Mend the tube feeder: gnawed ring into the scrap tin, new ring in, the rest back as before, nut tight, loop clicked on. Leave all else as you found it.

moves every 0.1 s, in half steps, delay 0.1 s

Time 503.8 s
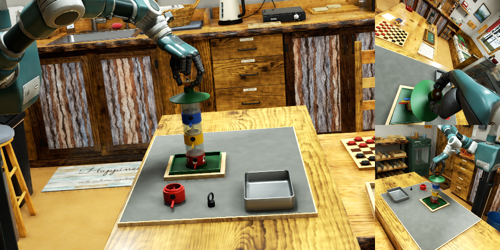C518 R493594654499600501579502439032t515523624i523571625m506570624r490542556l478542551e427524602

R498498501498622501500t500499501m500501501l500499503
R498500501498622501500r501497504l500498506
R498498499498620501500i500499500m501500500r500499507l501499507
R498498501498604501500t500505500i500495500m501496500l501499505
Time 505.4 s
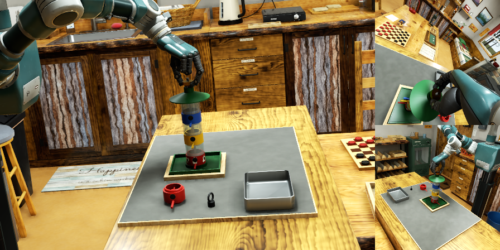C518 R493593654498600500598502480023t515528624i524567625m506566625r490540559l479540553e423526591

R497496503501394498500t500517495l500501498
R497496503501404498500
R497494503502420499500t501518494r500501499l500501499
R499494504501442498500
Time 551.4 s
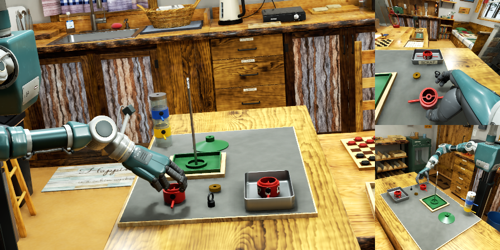C518 R476644595524586544587501450070t515504624i524589625m506589625r490540566l479539560e370590548

R505518514498498499500
R507530519
R509534519t500502500i500497500m500497500
R507532521t500508500i500491500m500492500
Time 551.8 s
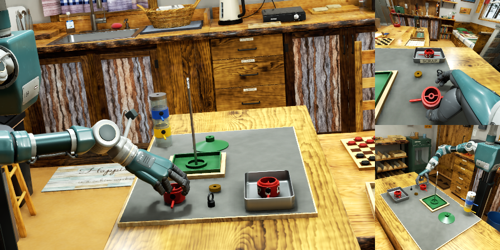C518 R477649598524587544587501451069t515505624i524589625m506589625r490540566l479539560e372594549

R504524516t500512500i500487500m500488500
R502512509t500501500i500499500m500497500
Rt500505500i499498500m500498500r500500499l500500499
Rt501511499i499495500m500496499r500500497l500500498
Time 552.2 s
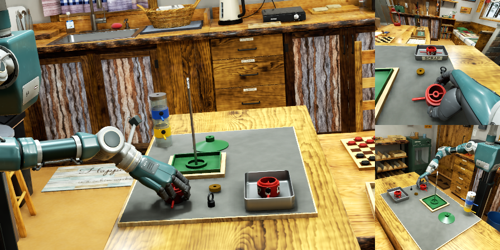C518 R478652600524587544587501451055t515511625i524582625m506581625r490540566l479539560e373597551

Rt501518497i499490499m500491498l501500497
Rt501516498r500500497
Rt501517497i499490498m500490498r500500497l501501497
Ri499490499r500500497
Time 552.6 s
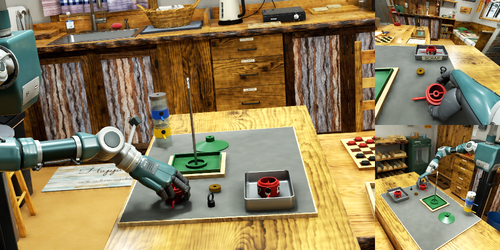C518 R478653600524587544587501451049t515515624i524579625m506580625r490540562l479539556e373597551

Rr500500497l500500498
Rr500500497l500500498
hold
Rr500501498l500501498
hold
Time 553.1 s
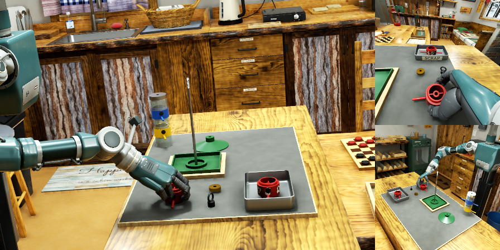C518 R478652600524587544587501451049t515515624i524578625m506579625r490540558l479540552e373597551

hold
R497480503r500501499l500501499
R498460506
R498430516
R496412528r499501499l500501499
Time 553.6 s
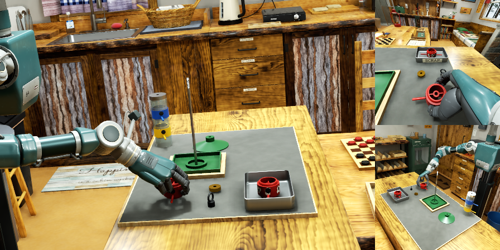C518 R478648600524587544587501451049t515515624i524578625m506579625r490541557l478541552e373596550

R495398542
R495396550
R495396557
R495396557
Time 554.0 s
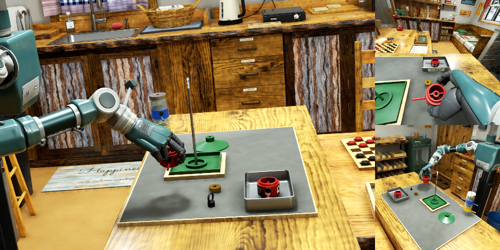C518 R478625610524587543587501450049t515515624i524578625m506579625r490542556l478542551e379592550

R494396559
R496396559
R502400563
R507404566
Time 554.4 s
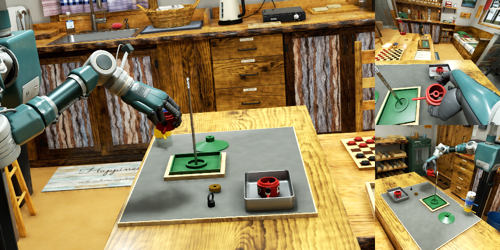C518 R477604621524587543587501451049t515515624i524578625m506579625r490542556l478542551e392592554

R514408572
R520414578
R531424583
R539434585
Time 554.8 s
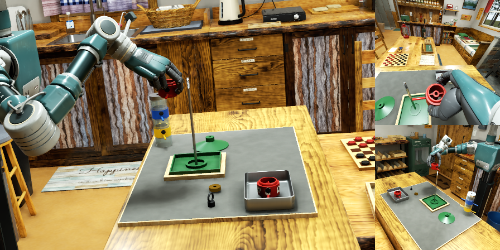C518 R482587636524587543587501451049t515515624i524578625m506579625r490542556l478542551e413587566

R547448585
R548464582
R538492564
R524516542
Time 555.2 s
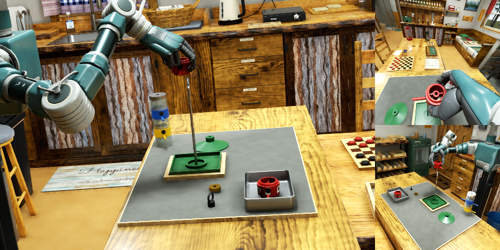C518 R491580650523587543587501451049t515515624i524578625m506579625r490542556l478542551e425583577

R509532519
R502530507
R497520503
hold
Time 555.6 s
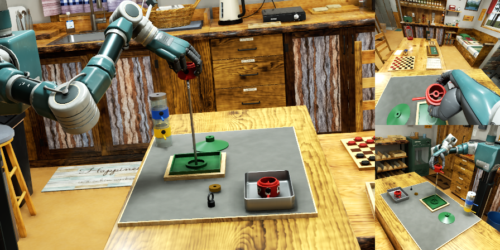C518 R493586654524587543587501451049t515515624i524578625m506579625r490542556l478542551e427585581

hold
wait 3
R498502501498500499500t500517498i500491499r500501499
R498508501
R498510501
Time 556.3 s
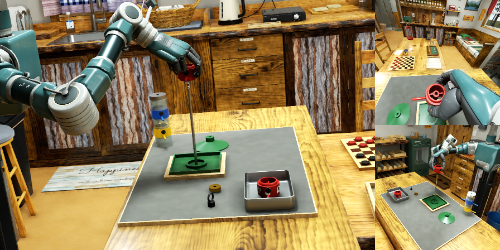C518 R493586654524587543587500451049t515514624i524578625m506579625r490542556l478542551e427585580

R498510501
R498510501
R498510501e498512501
hold
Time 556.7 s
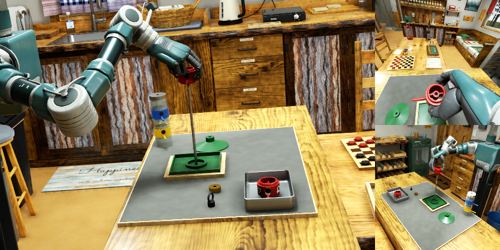C518 R493588654524587543587500451049t514514624i524578625m507579625r490543555l478542551e427587580

R499502504
Rt502518497
hold
hold
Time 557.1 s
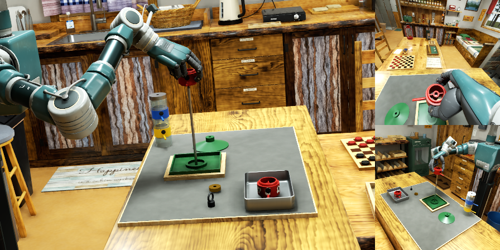C518 R493589654524587543587500451049t514514624i524578625m507579625r490543555l478542551e427588580

R497508503
R497522503
R498544501
R498560501
R498570501
